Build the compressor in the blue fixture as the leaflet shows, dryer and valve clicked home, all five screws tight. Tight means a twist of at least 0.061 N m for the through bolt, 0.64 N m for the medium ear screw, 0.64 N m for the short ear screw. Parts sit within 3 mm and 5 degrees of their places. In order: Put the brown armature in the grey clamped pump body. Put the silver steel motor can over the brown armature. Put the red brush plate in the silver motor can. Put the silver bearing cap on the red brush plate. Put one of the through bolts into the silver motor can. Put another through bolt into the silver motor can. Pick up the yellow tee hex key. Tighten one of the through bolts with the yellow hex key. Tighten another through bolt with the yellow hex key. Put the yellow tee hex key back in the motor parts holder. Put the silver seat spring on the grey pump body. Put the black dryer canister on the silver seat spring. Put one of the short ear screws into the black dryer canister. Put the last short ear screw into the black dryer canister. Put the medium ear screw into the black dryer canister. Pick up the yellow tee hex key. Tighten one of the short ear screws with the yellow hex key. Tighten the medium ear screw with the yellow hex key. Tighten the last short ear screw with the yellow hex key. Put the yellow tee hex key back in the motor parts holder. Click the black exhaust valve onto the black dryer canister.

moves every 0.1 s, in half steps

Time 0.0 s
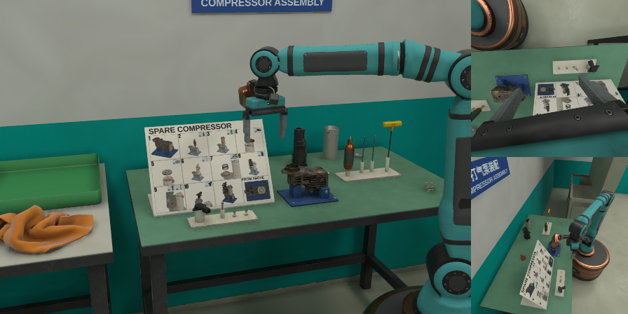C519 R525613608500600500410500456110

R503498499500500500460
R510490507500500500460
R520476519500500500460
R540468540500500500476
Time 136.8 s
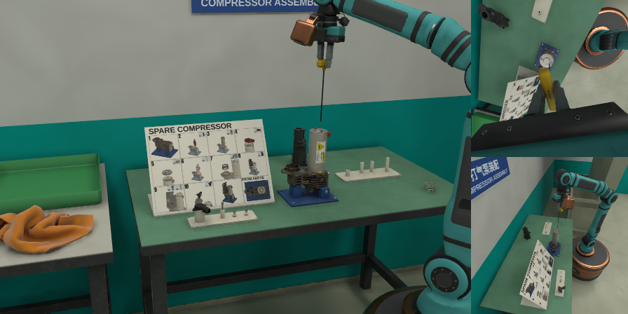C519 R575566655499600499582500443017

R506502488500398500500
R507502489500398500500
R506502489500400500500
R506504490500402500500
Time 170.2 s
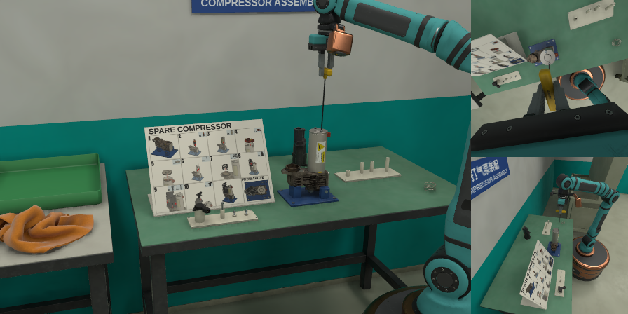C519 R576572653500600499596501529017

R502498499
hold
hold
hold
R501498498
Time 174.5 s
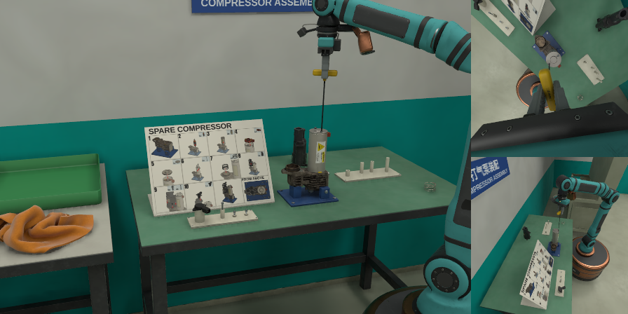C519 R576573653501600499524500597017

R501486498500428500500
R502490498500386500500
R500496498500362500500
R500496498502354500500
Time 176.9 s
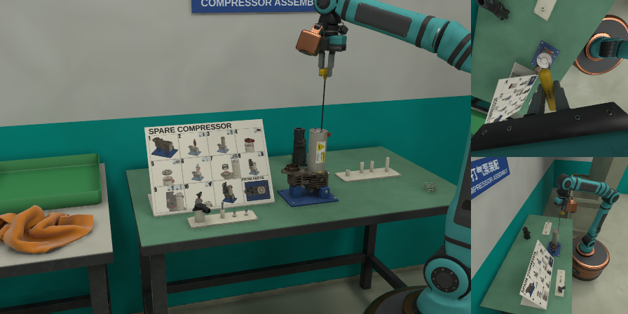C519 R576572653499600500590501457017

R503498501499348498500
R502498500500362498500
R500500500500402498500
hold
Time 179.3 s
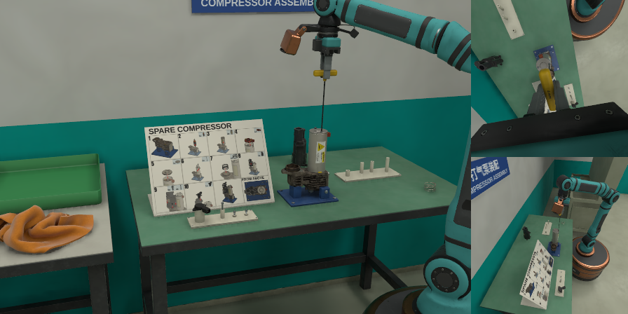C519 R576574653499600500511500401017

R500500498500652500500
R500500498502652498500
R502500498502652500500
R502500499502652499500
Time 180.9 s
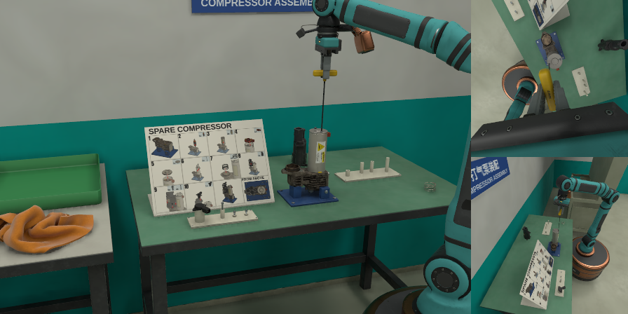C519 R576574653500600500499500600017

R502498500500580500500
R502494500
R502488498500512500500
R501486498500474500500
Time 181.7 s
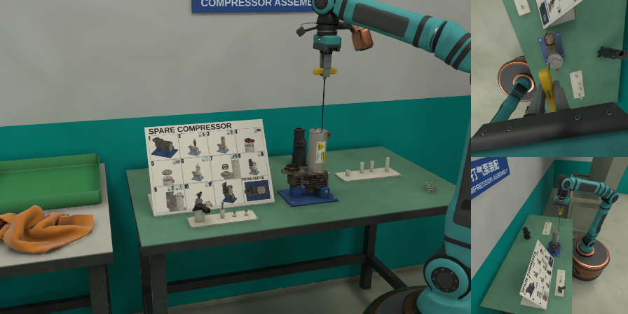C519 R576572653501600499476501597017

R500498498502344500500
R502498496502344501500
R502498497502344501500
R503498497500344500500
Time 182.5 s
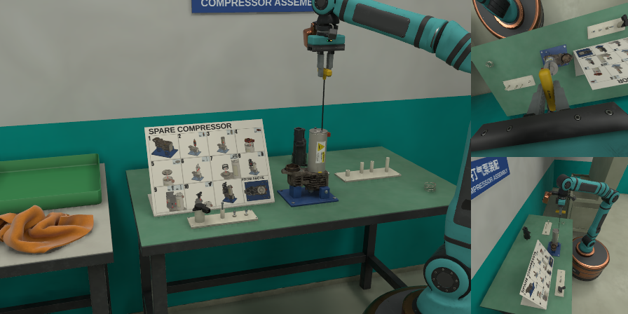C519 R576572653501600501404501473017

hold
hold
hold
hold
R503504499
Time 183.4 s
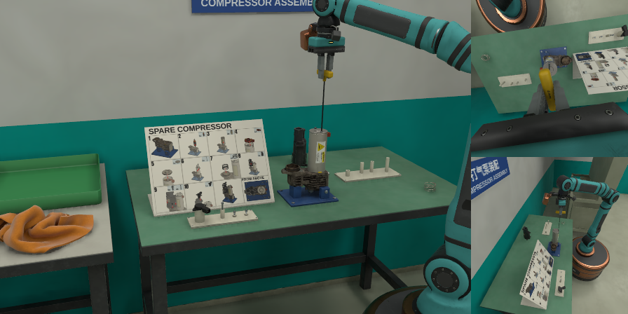C519 R576574653500600501407500462017

R503500499500532500500
R503500499500564500500
R503500499500590500500
R501500498501596498500
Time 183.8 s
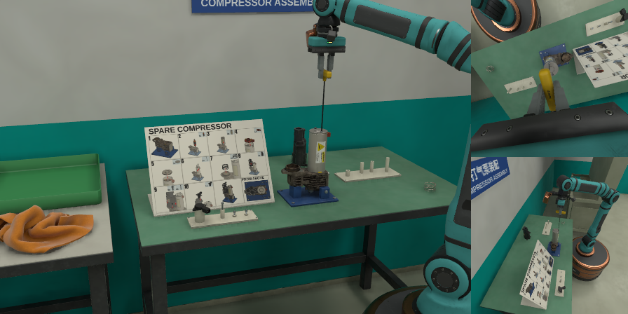C519 R576574653500600501401500485017

R500500498500574498500
hold
hold
hold
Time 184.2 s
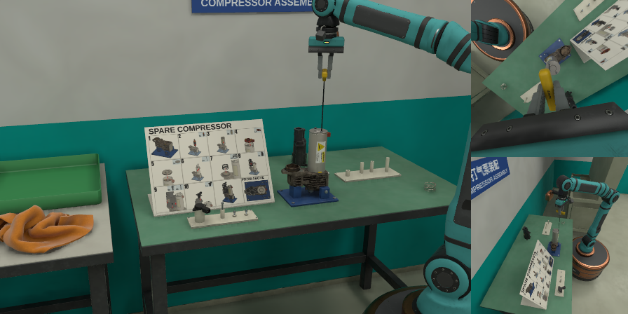C519 R576574653500600501401500517017

hold
hold
R502500500500546500500
R504500499500588500500
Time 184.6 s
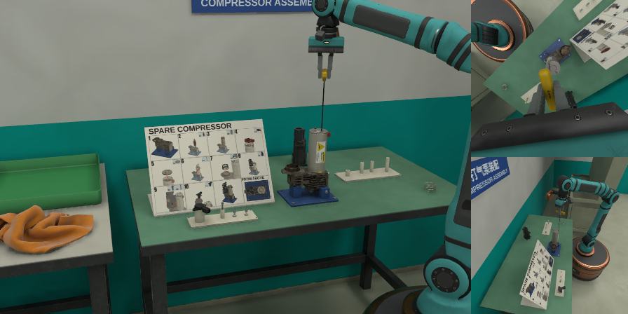C519 R576574653500600501402500521017

R504500499500592500500
hold
R502500499
hold
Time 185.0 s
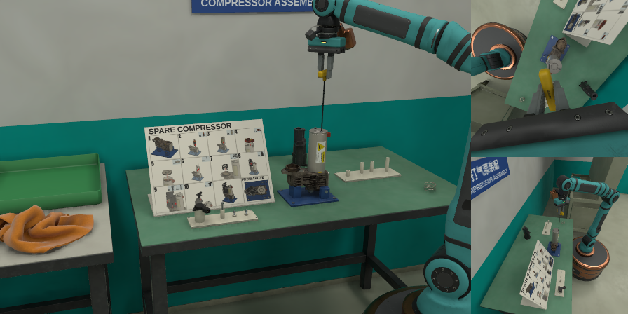C519 R576574653500600501417500556017

hold
R502500499500502500500
hold
R502500499500508500500
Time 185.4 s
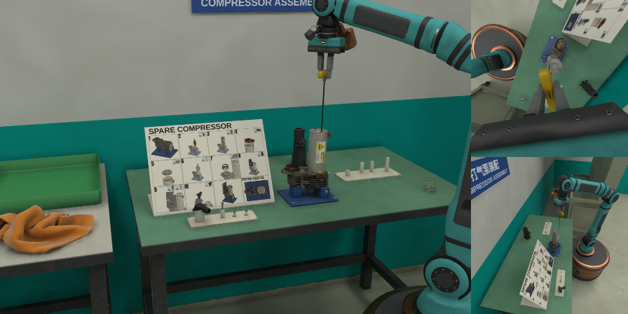C519 R576574653500600501418500557017

R502500499500544500500
R503500500500586500500
R503500500500590500500
hold
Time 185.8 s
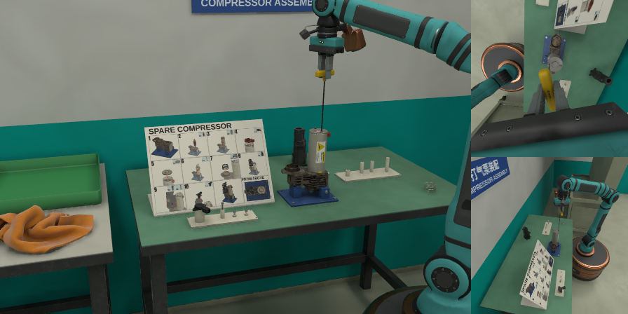C519 R576574653501600500443500582017

hold
R501500498500512500500
hold
hold
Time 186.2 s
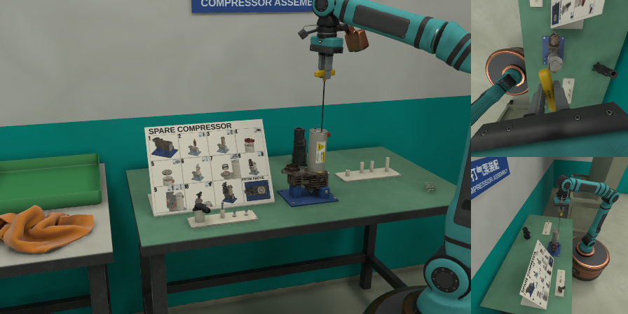C519 R576574653501600500450500586017

hold
R503500499500548500500
R503500499500588500500
R503500499500592500500
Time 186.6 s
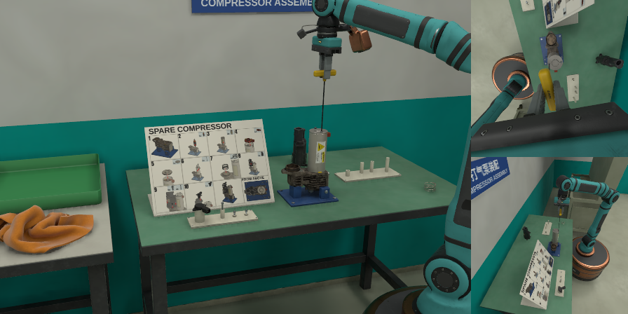C519 R576574653501600500472500596017

R503500499500564500500
hold
hold
hold
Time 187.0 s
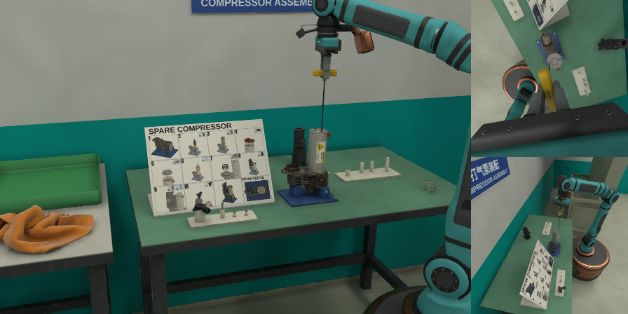C519 R576574653501600500490500600017

hold
R502500500500496500500
R502498500500490500500
hold
hold
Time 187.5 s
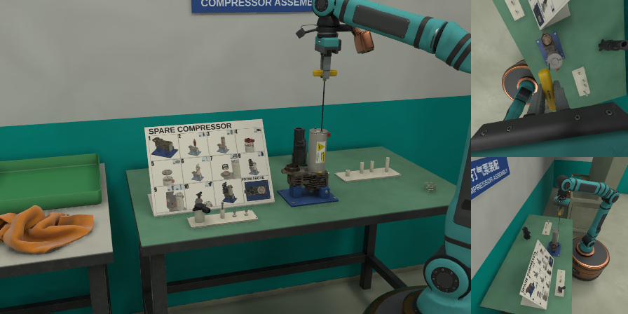C519 R576574653501600499488501599017

hold
hold
R502498498500494500500
R502496498500488500500
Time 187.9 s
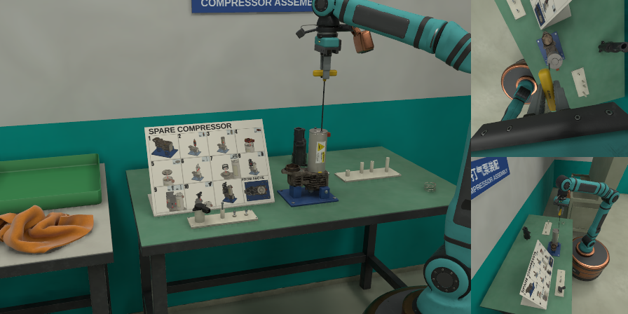C519 R576574653501600499485501599017

R502490498
R502484498
hold
hold
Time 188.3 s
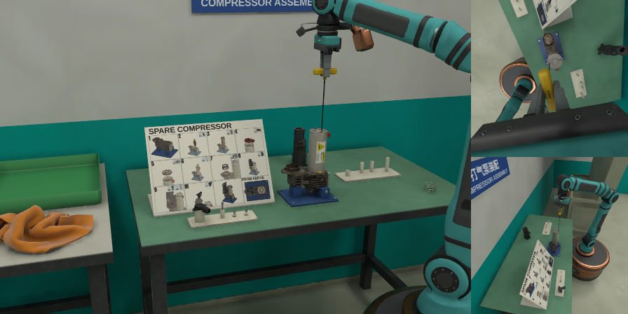C519 R576572653501600499481501598017

hold
hold
R506482501
R513468507
R534466523500498500500
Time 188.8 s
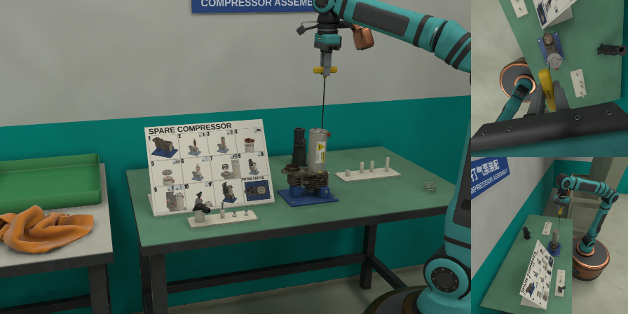C519 R576570653501600499481501598017

R559478544
R584498563500496500500
R603514577
R611528586502496500500
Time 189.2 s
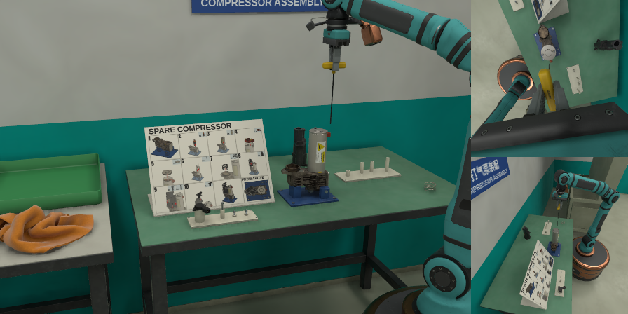C519 R586569661500600499480501598017

R617538588
R616546588502496498500
R616548587
R616552586
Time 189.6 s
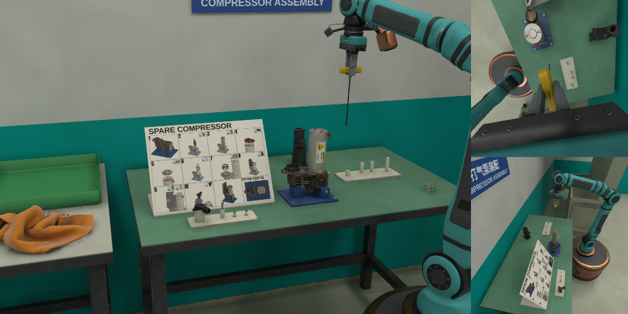C519 R601574673500600499478501598017

R614554586502498499500
R614558584502498499500
R612560584502496499500
R611564584
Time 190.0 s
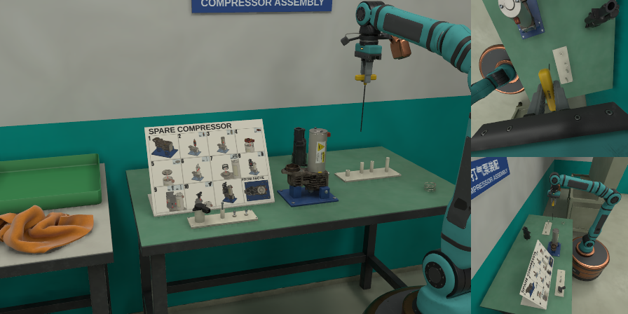C519 R621584688500600499476501597017

R609564584502496499500
R609568583
R607570581
R605576579502498499500
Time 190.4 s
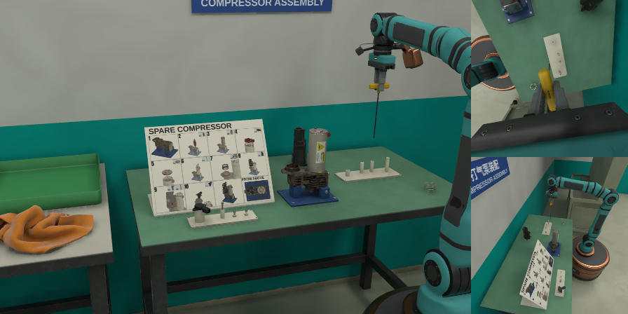C519 R637594702500600500475500597017

R602580576501498498500
R593584570501496498500
R579586561
R555580540
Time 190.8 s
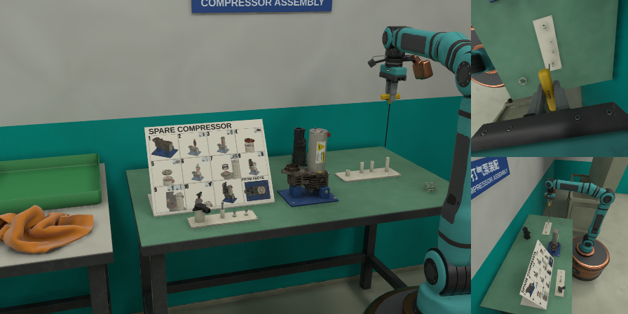C519 R651607713500600499473501596017

R533568522
R515544506
hold
R501508498
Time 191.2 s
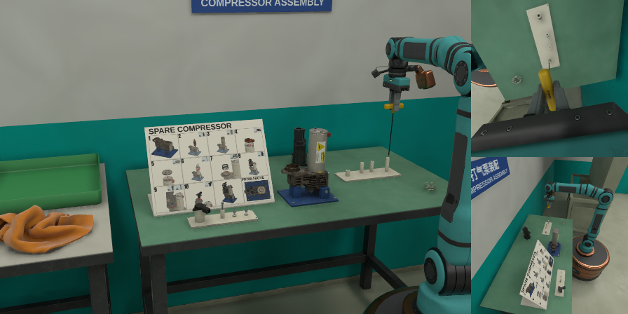C519 R656616716501600500473500596017

hold
hold
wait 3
R499496498
R497496497
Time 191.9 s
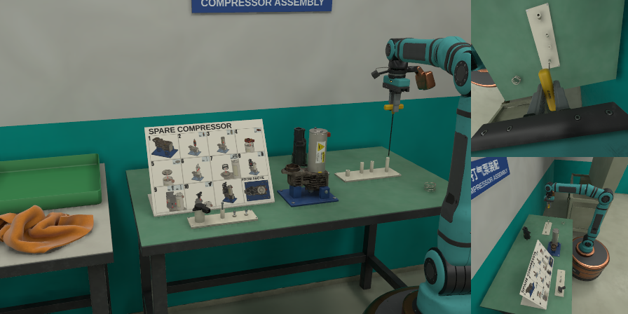C519 R656616716501600500473500596017

hold
hold
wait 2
R501504498
R501512498
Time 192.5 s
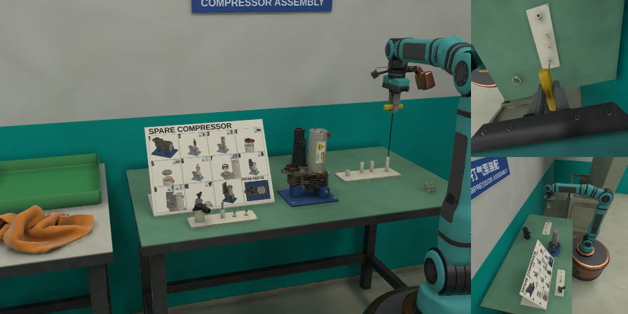C519 R655616716501600500473500596017

R501518498
R501516498
R499510498
R499504496
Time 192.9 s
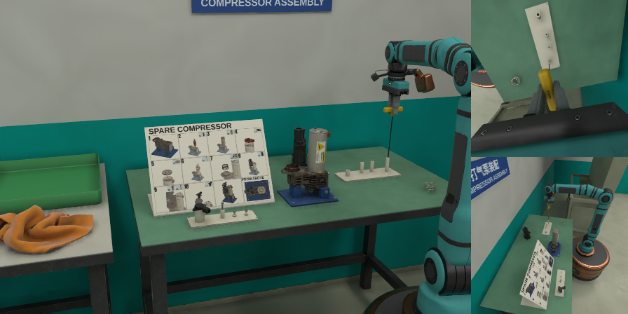C519 R655619716501600500473500596017

hold
hold
hold
R501498498
R501502498
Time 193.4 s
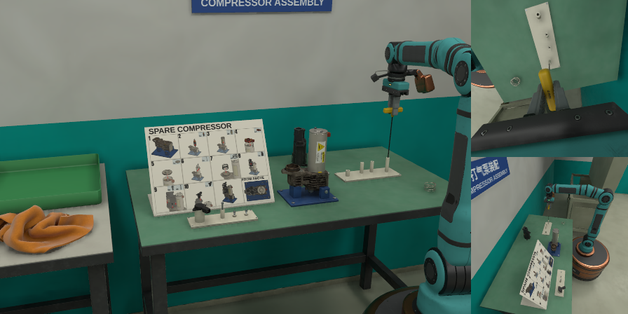C519 R655620716501600500473500596017

R501520498
R499540498
R499560498
R499566498
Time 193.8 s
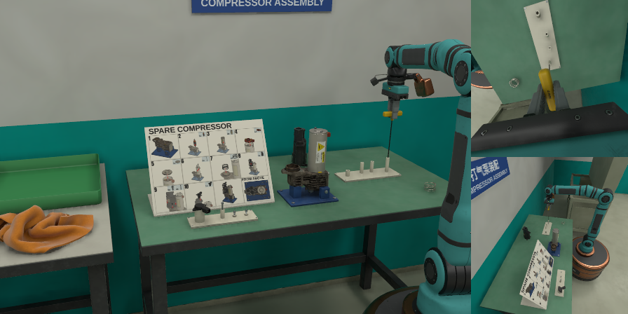C519 R655625716501600500473500596017

R501560498
R501544496
R501526498
hold
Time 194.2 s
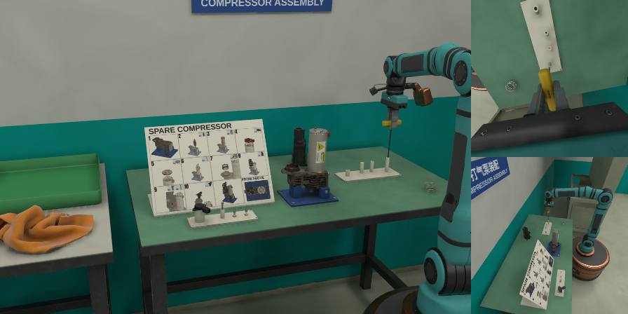C519 R655633716501600500473500596017

R499504498
R499500498
hold
hold
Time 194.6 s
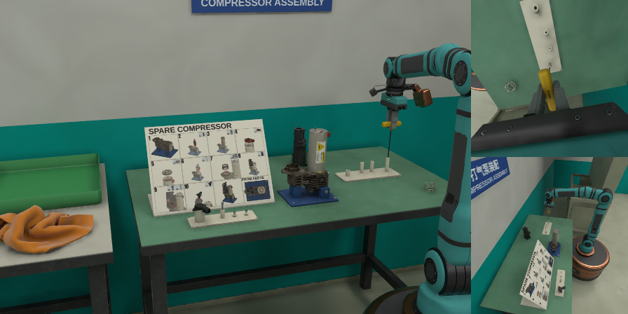C519 R655633716501600500473500596017

hold
R501498498500500500519
hold
hold
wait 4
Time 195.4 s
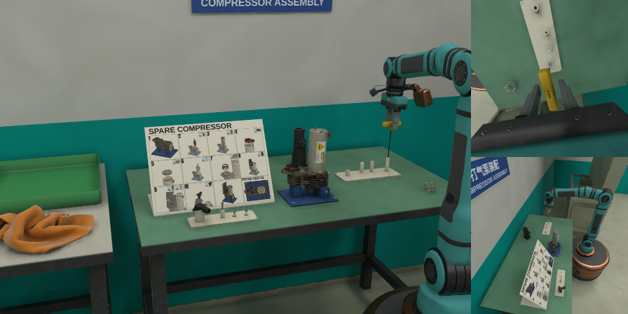C519 R655634716501600500473500596036

hold
hold
hold
R499480498
R499462498
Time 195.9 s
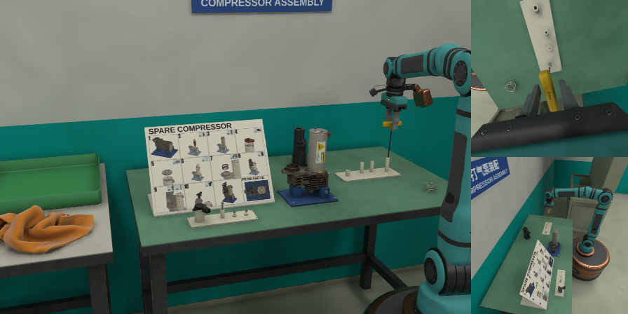C519 R655633716501600500473500596036

R499438496
R502426492500498500500
R512430479503488497500
R524444459504474495500
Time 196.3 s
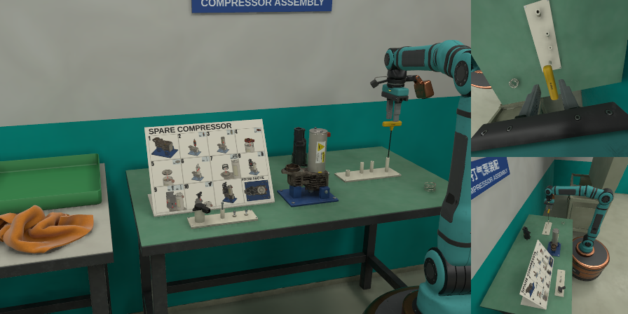C519 R656624715501600500472500596036

R539472430505458491500
R553496410506444487524
R560522397508436486500
R564538393509432486500
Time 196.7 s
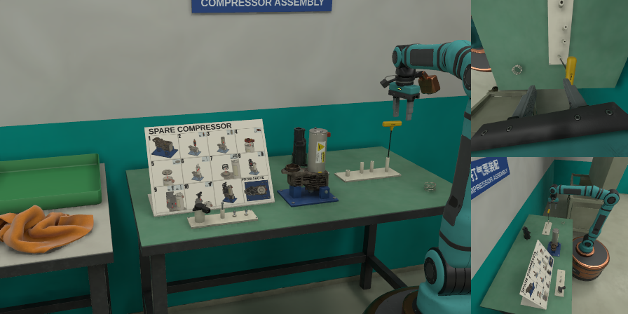C519 R662622704506600504448499586061

R561554395510432487500
R560564398511434488500
R557576402512438489500
R554584407513440490500
